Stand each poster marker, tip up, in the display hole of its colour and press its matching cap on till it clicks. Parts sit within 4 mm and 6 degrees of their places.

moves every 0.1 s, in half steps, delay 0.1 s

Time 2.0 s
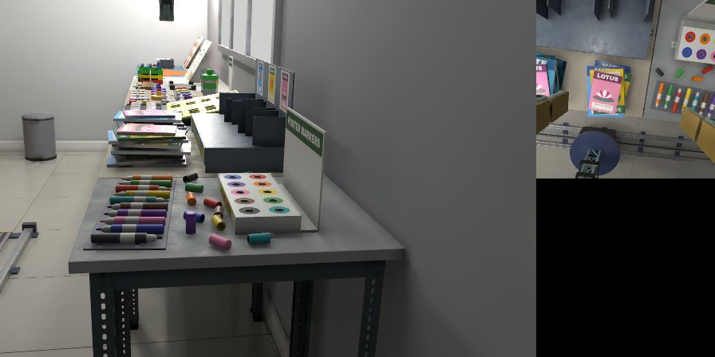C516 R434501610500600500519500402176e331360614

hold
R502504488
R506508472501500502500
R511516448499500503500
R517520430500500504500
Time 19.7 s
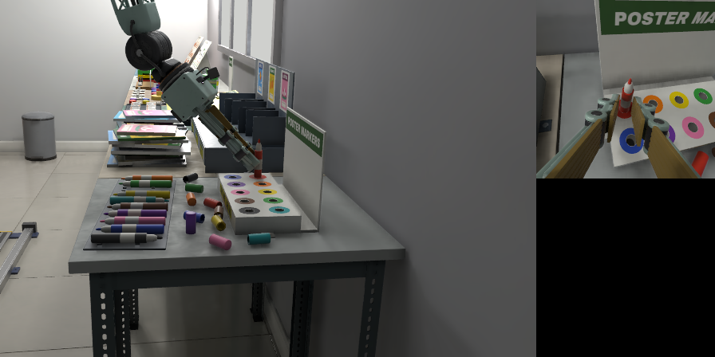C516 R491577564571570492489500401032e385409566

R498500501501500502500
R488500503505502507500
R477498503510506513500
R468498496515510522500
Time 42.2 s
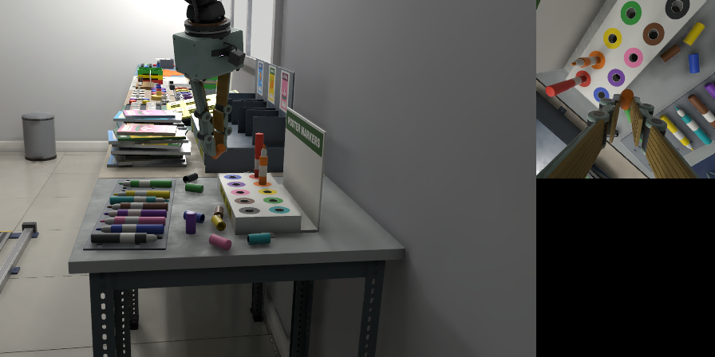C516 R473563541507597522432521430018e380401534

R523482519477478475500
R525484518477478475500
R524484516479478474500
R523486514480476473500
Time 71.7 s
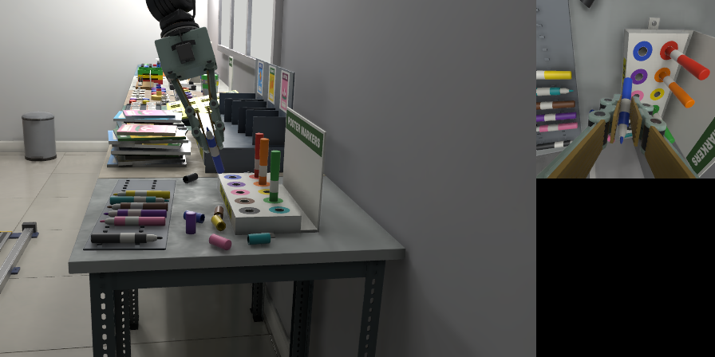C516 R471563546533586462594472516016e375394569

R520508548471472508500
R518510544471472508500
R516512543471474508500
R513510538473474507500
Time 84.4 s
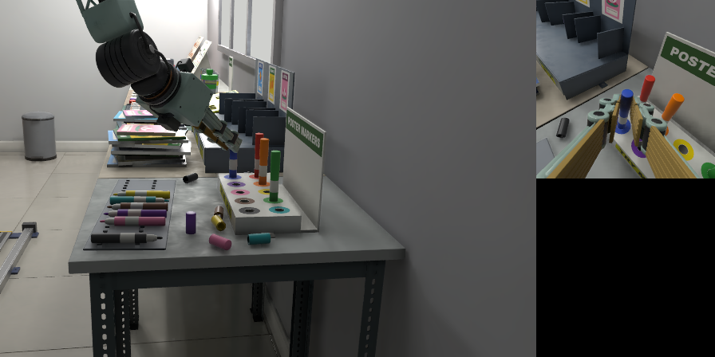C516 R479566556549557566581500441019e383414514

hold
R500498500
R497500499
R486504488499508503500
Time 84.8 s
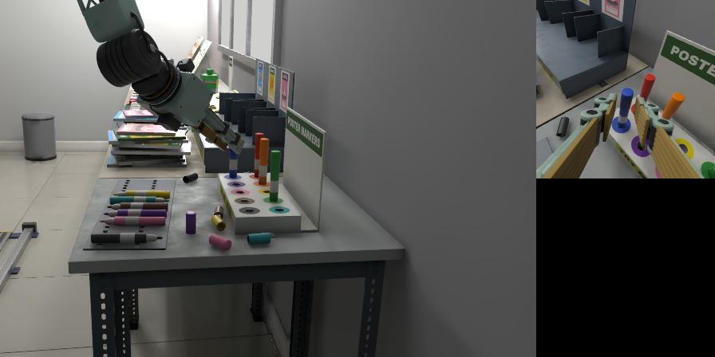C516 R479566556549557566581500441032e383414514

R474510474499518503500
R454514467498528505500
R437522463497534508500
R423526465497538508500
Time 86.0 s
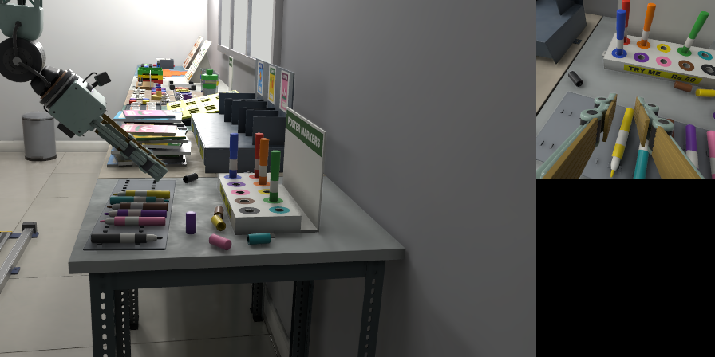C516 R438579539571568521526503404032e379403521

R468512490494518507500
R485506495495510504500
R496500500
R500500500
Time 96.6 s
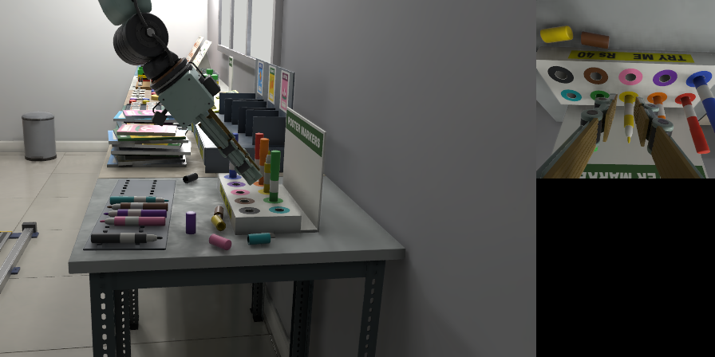C516 R491574528561578512493490599032e382405528

R495484467505536517500
R498486468502536516500
R501488465502538514500
R501492465501538513500
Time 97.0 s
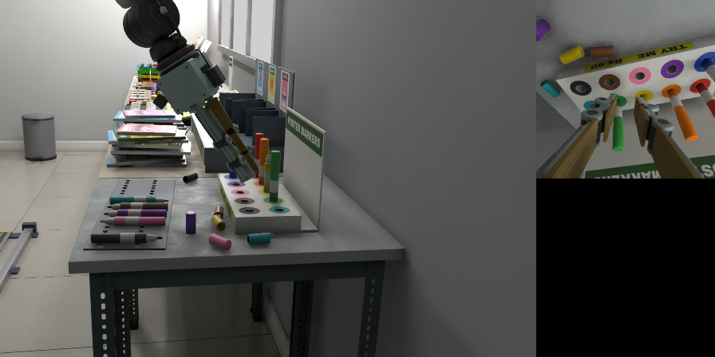C516 R490571521553585500520487597032e380401531

R499494466500538511500
R499494466499538507500
R498498468497536503500
R496500469494536502494
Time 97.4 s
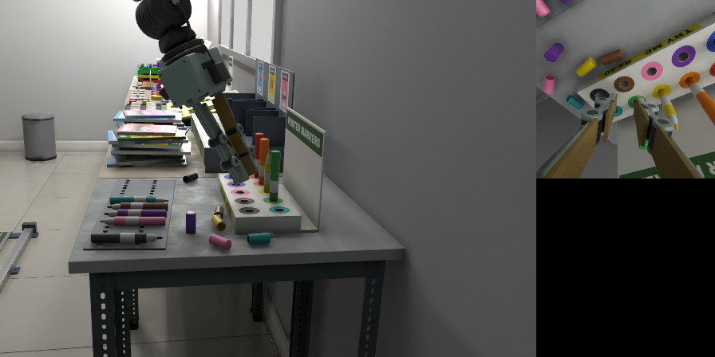C516 R489571515547587490543487590032e380401533

R490506470494540500500
R486510471493542499500
R478514472492540497500
R475520476492540497500
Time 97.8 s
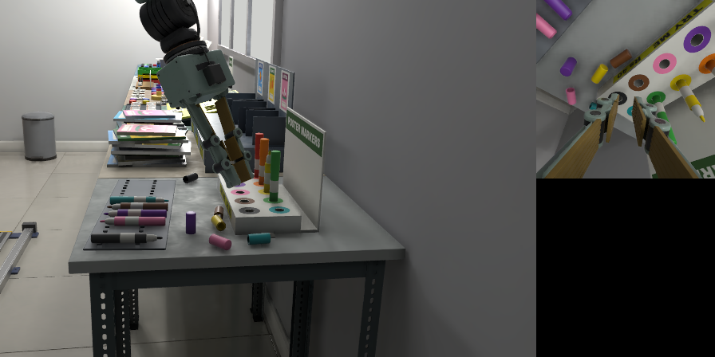C516 R486572509542587473567490573026e382403538

R472522479493542494500
R471524482493542494500
R472524484493540494500
R475526487491536495500
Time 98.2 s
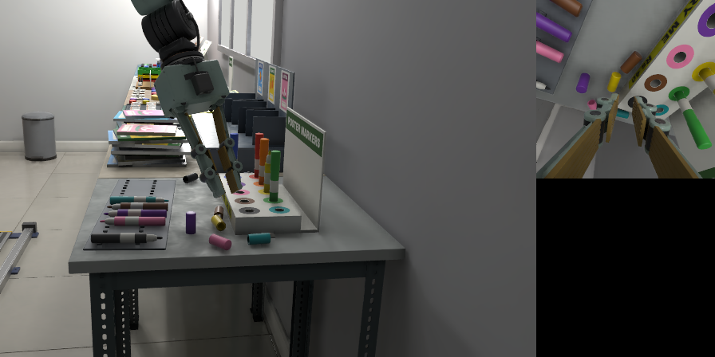C516 R480577505536584459585488551026e384407543

R479526491492530497500
R485524495494522496500
R492516497497514497500
hold
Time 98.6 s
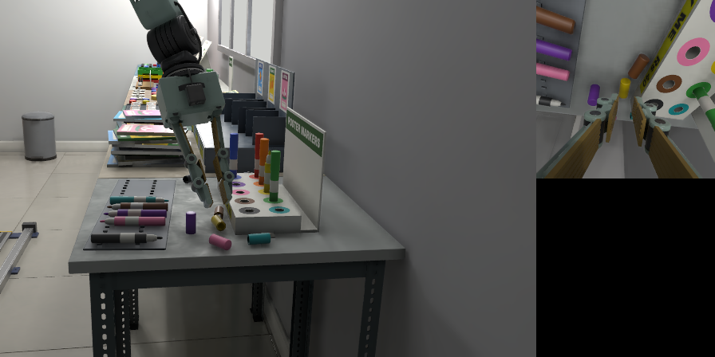C516 R477581503532581451592486537026e387411546

hold
hold
hold
R500510500
R500518500500498500500
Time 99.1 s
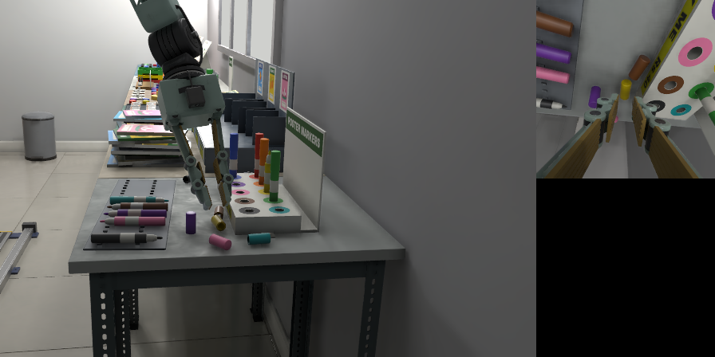C516 R477581503531581450592487536026e388413547

R500526500
R500526500500498500500
R501524502
R500520500
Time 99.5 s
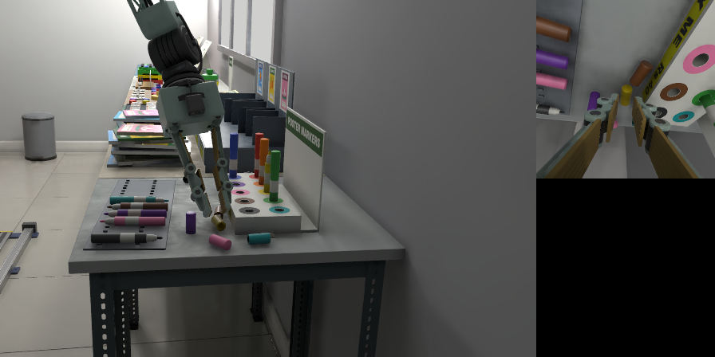C516 R477587503531581451592487537026e390417547

R498512501
hold
hold
hold
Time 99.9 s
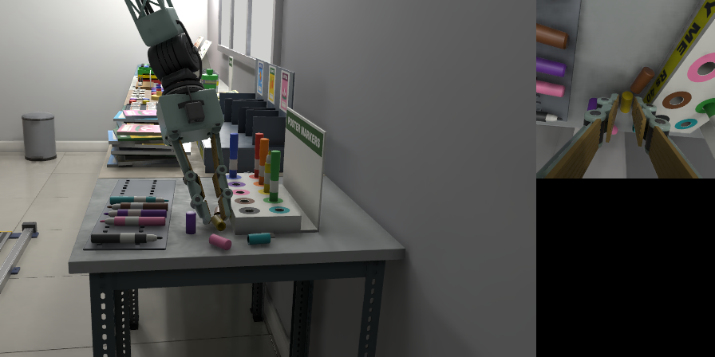C516 R477589503532581451592487537026e390418547

R502500499500500500474
hold
hold
hold
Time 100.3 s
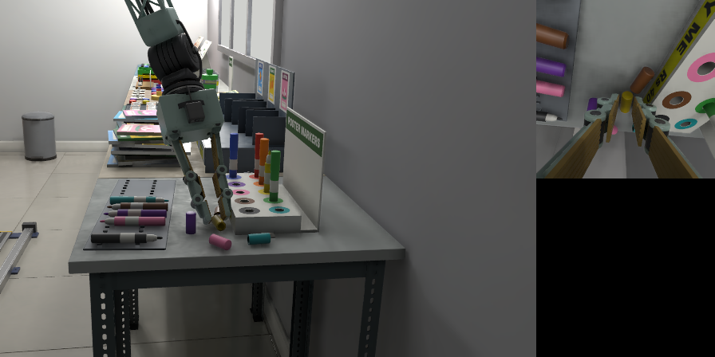C516 R477589503532581451592487537021e390418547

hold
hold
R496490500504502498500
R491472499511508495500
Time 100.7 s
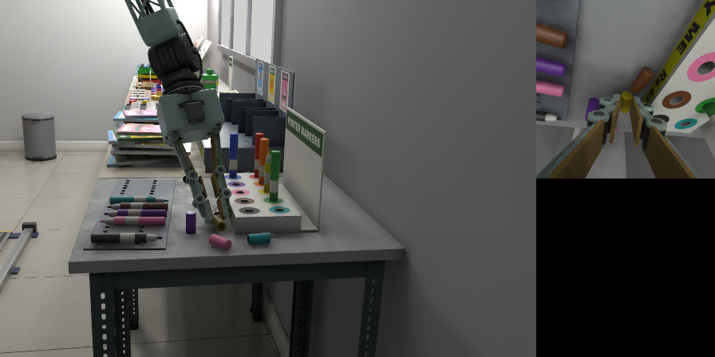C516 R477588503532581451592486537018e390418547

R487456501520514492500
R489452505528518489500
R489456509531522487500
R489462511533522486500
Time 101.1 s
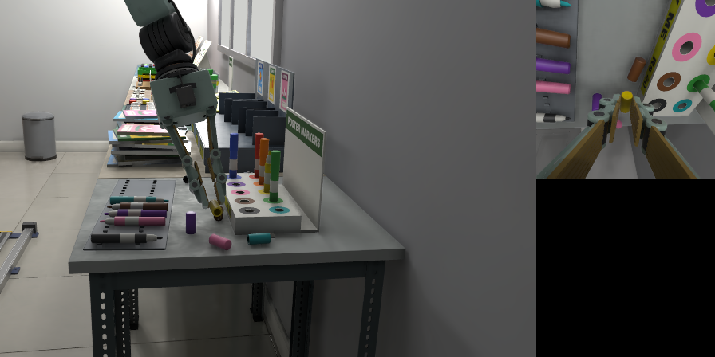C516 R474579504534586461594473522018e384406542

R490468517533522486500
R491472519533522486500
R492476523534522488500
R495478526534522488500
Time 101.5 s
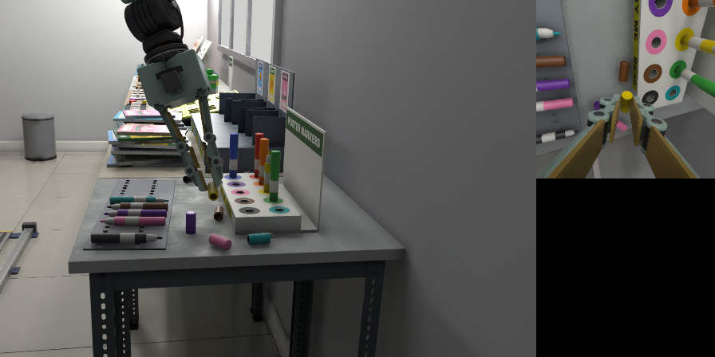C516 R473573508537589475592461499018e378398537

R498480527534522488500
R501480528533522486500
R501480530533520486500
R505480533533520486500
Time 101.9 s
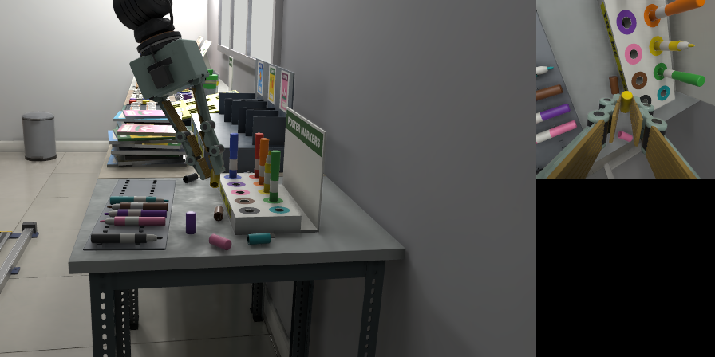C516 R473568514543590488586456475018e374393533

R509480531533522486500
R514478529533522486500
R514480529534520488500
R522476528534520488500
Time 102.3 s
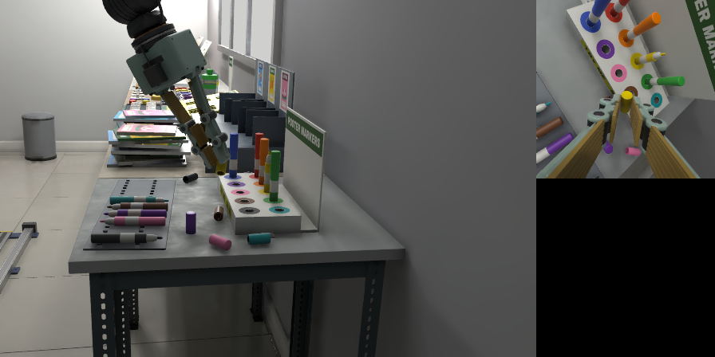C516 R476563520550587501576457451018e372390530

R526478526533520486500
R527476523533522486500
R530476520533522486500
R532478519534520488500
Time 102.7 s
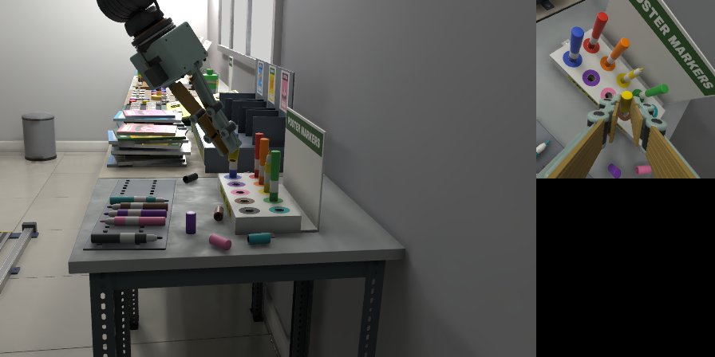C516 R482558525558581511563465431018e371389527

R534480519533520486500
R534482519533520486500
R533484517533520486500
R533488512533520486500
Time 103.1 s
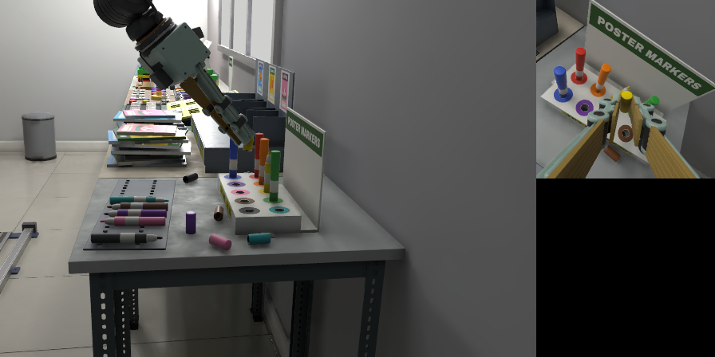C516 R488554529567572520548478415018e372392525

R532494510533520486500
R532500510533520486500
R527508508530518488500
R522510506521514489500
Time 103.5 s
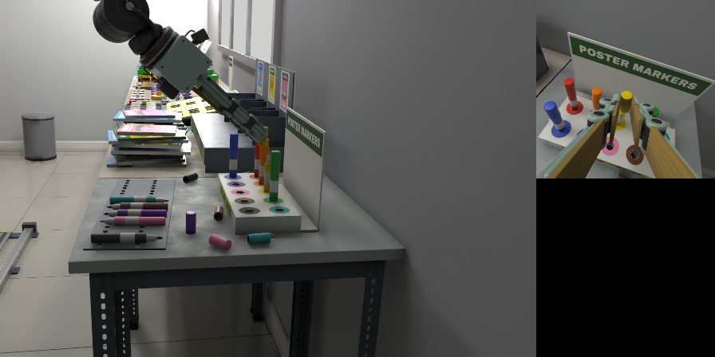C516 R495554531575561525534496406018e376398523

R515510505512508493500
R508506503505504496500
R503500501
hold
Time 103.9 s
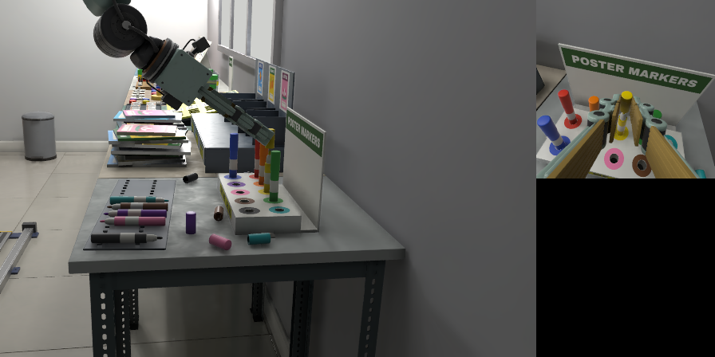C516 R497555532578557525530500405018e378401522

hold
R500510500
R500520500
R500528500
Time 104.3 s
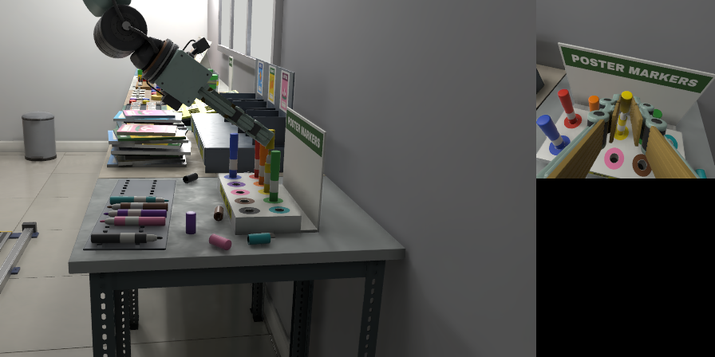C516 R497557532578557525531500405018e379403522

R498528501
R499526498
R500526500
R500522500
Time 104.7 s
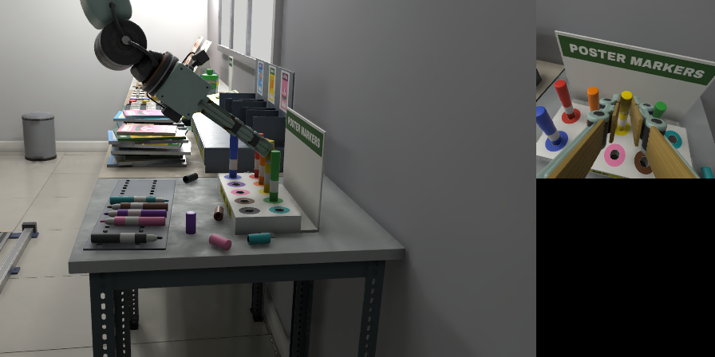C516 R497563532578557525531500405018e382407522

R500518500
R498514501
R500514500
R500514500
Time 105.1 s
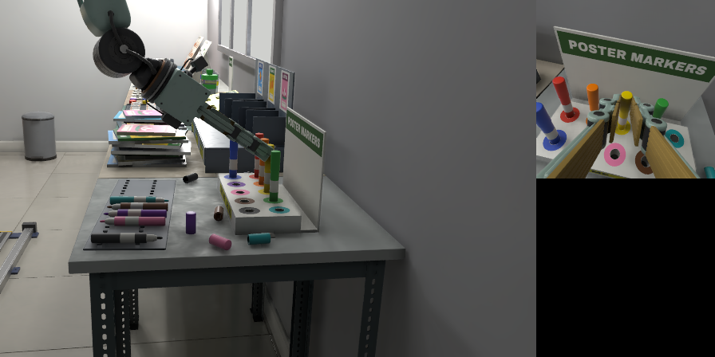C516 R497564532579556525530500405018e383409521

hold
hold
R498508501498500505510
R498502501498500505514
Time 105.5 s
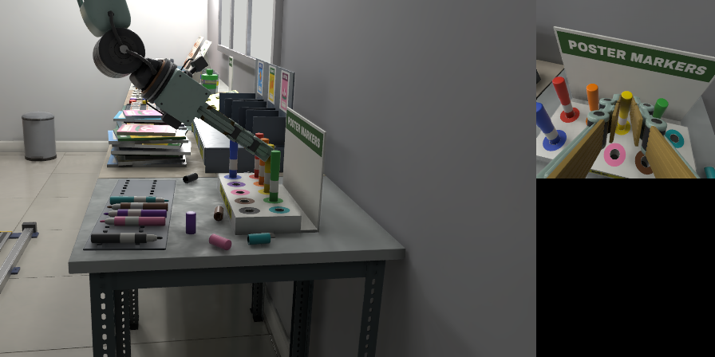C516 R497564532579556525530500405018e382409521

hold
hold
hold
R497500499
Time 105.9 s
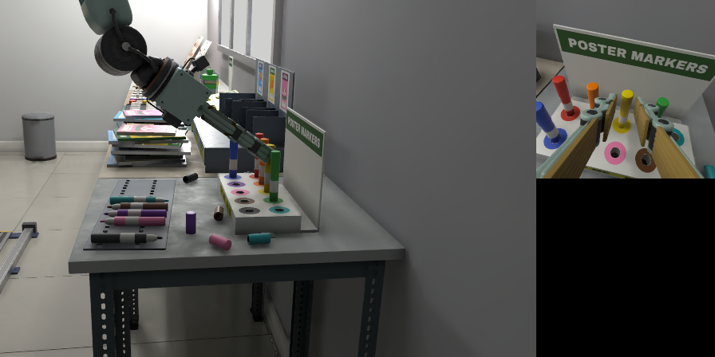C516 R497564532578557525530500405032e382408522

R482504494
R464508487501502502500
R444514480500504504500
R428520473499506507500
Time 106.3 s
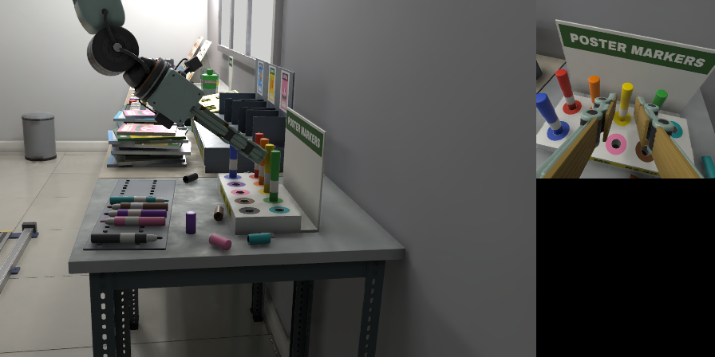C516 R490565530578559524529500404032e381407520

R417526467499506507500
R408528460499506509500
R402530456499508509500
R397528456499508509500
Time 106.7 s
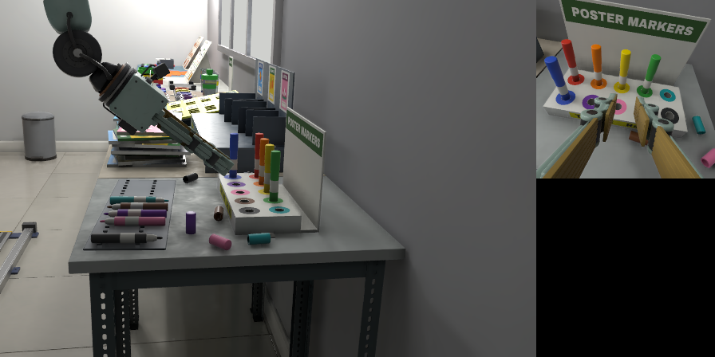C516 R471571522576562519524501403032e378404514

R397530454498508510500
R398530453498508510500
R402530456498508510500
R410528459499508509500
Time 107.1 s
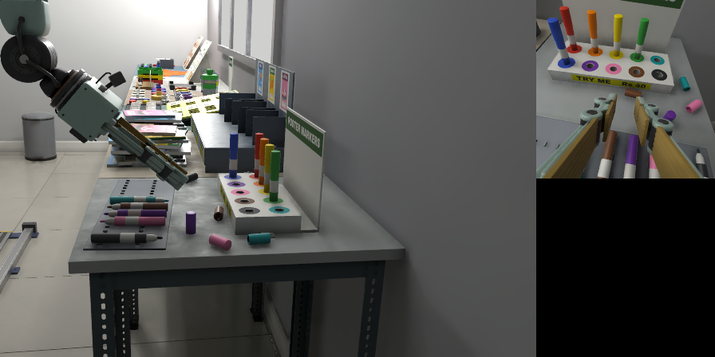C516 R450577512574566513518500402032e375403506

R420524464499506509500
R433520469499506509500
R452516479499506507500
R468510485498504505500
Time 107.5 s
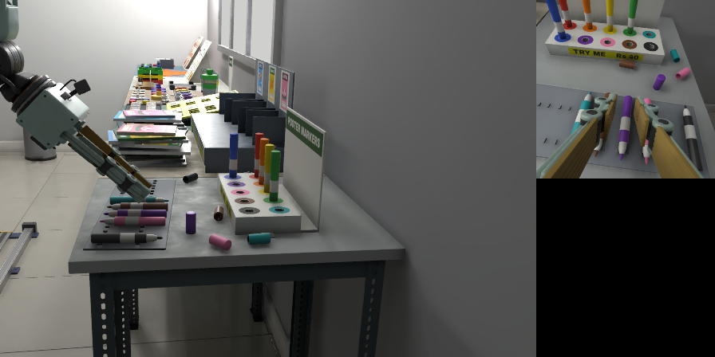C516 R436581506571569510513500401032e373404499

R484506493
hold
hold
R500500500
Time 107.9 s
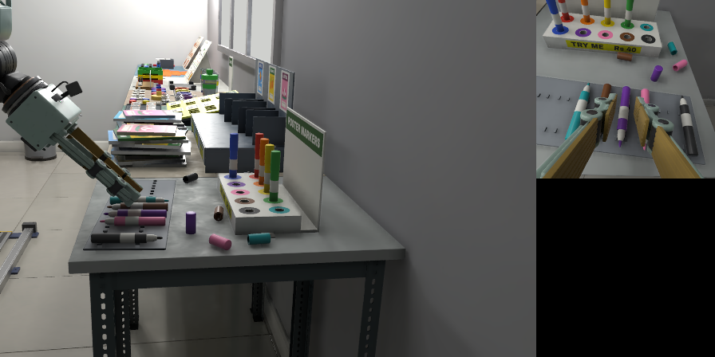C516 R434581505571570509513500401032e372404498

R500502500
R500516500
R500528500
R500534500
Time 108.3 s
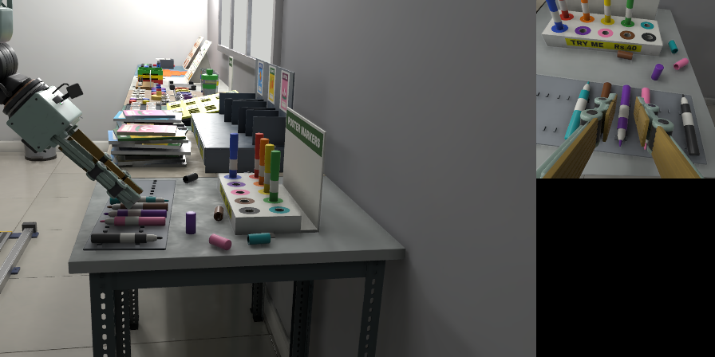C516 R434584505570571509513500401032e374406498

R500530500
R500520500
R500510500
hold
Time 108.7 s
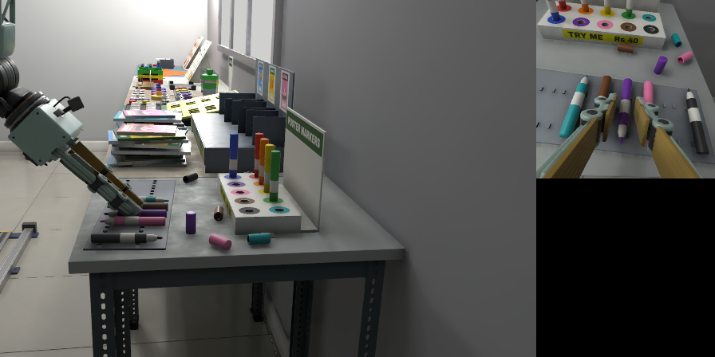C516 R434589505571570509513500401032e376411497

R498502501501500502468
hold
hold
hold
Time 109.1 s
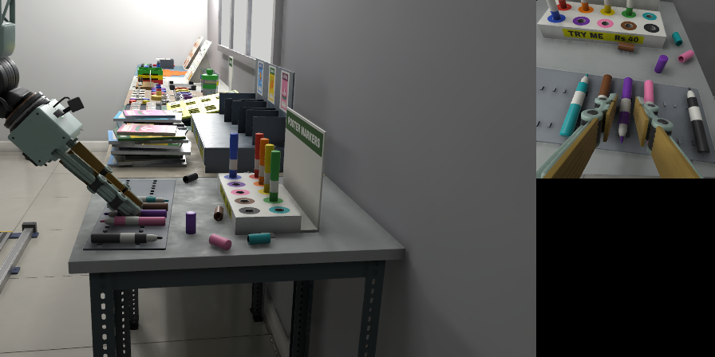C516 R434589505570571509513500401019e376411497

hold
hold
R502496499500502500500
R503480501502508506500
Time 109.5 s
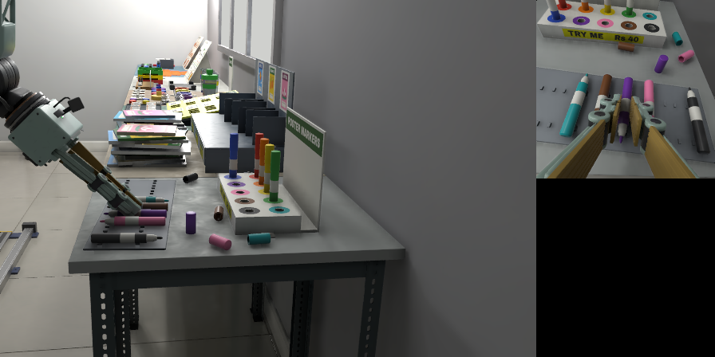C516 R434589505570571509512500401016e376410497

R505460507505516511500
R509438522507524517500
R515428535509530522500
R521430550510532524500
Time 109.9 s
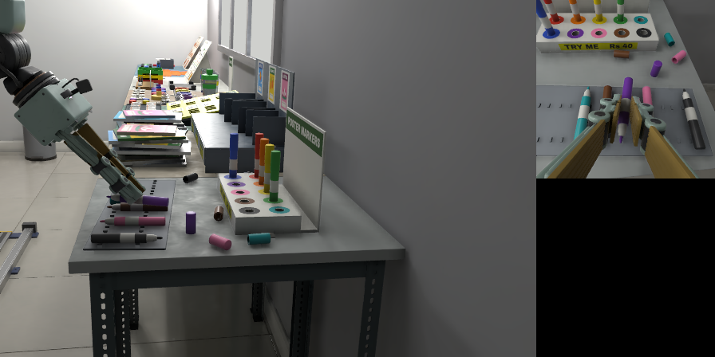C516 R436578509564577503497507400016e371395510

R527436560511532526500
R535448568510532524500
R537456569512532523500
R533466558510526520500
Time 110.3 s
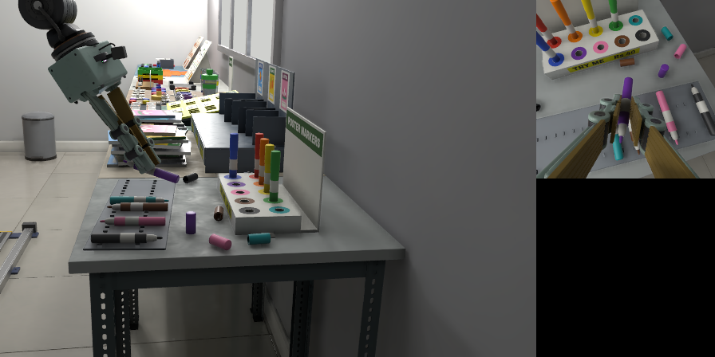C516 R442567522550587497472512405016e364381531

R529476544507520517500
R525482535507518512500
R530484542512520512500
R537482547518524517500
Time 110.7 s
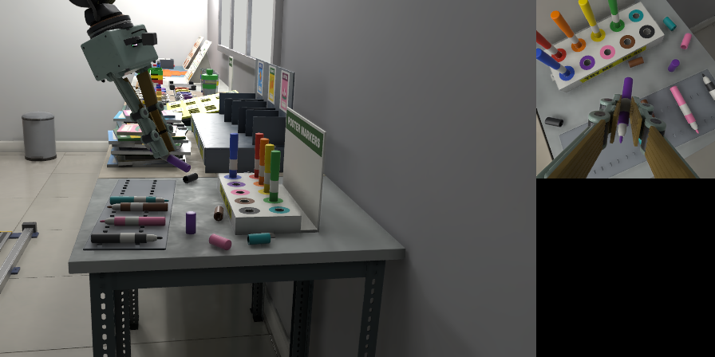C516 R448562531539592496457514411016e363378539

R543484547521524519500
R547488546524524521500
R545492535527522519500
R543494525528522516500
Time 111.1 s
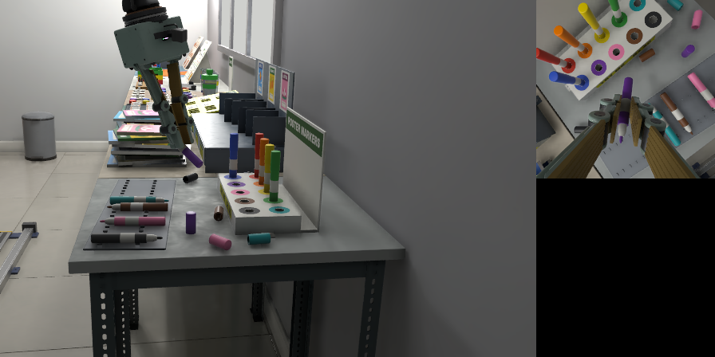C516 R457560539524597504438518423016e367382541

R542500517528522516500
R543504510528524516500
R541506505528524516500
R539508501528524516500
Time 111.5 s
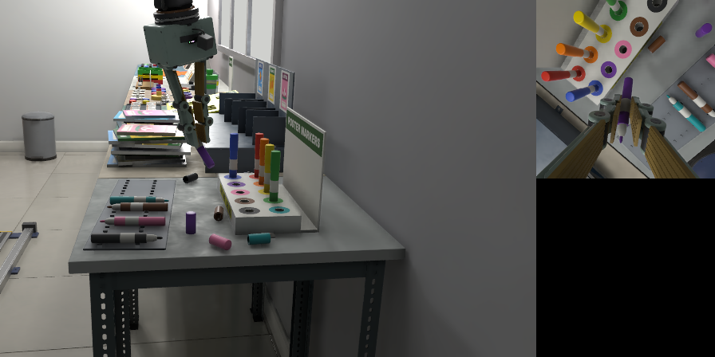C516 R465560542512597519423522439016e374391536

R538512497528524516500
R540514497530524516500
R539516495530524516500
R536516494528524516500
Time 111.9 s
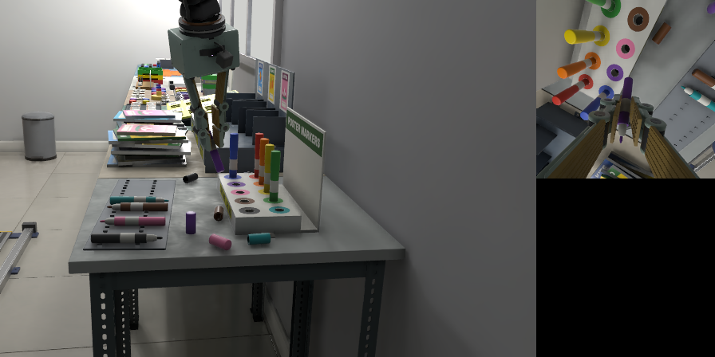C516 R473562542504593536412520458016e382405527

R532518493528524516500
R531518491528526516500
R529518492530526516500
R527518493528526516500
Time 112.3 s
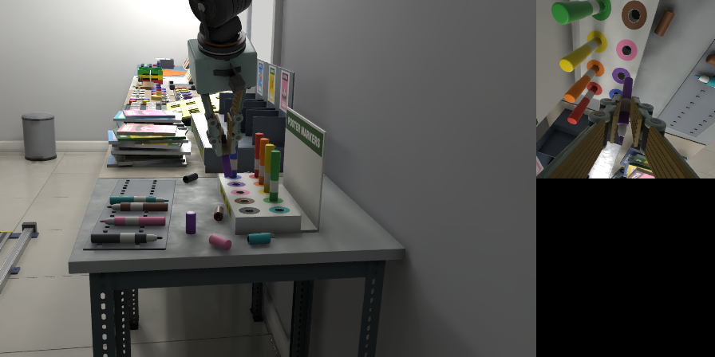C516 R480564542499585552403513477016e388421518

R523516493528526516500
R519514494528526516500
R517514493526522515500
R513512495520516511500
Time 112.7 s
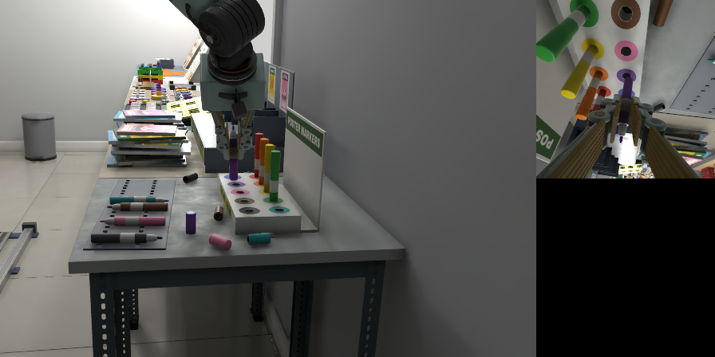C516 R484567541499574567400503495016e392436510

R508510494513510505500
hold
hold
hold
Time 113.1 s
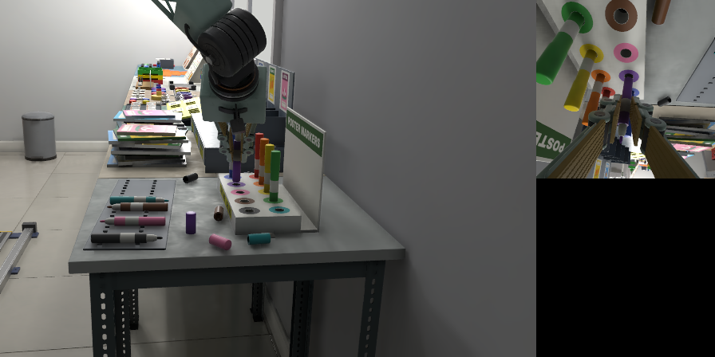C516 R485568540500570571400500500016e392440507

R498502501498500501500
hold
hold
R500502500
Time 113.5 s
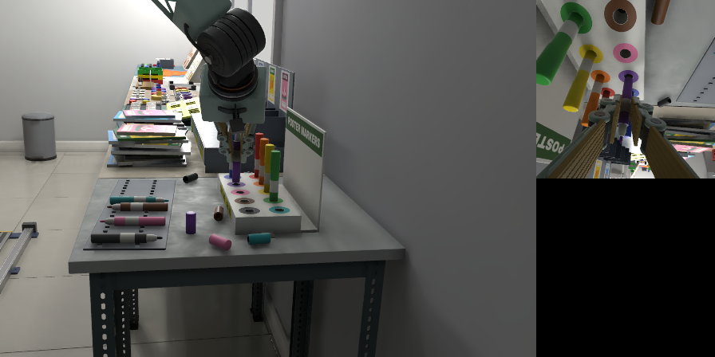C516 R485568540500571571400500500016e392440508

R500504500
R500508500
R500512500
R500512500500502500500
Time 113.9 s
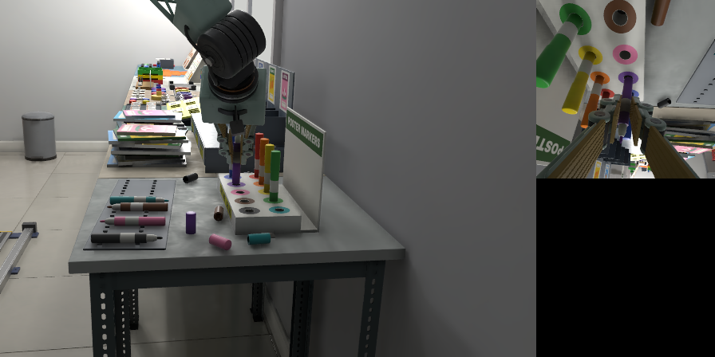C516 R485569540500571571400500500016e393441508

R500512500
R500510500
R500512500
R500512500
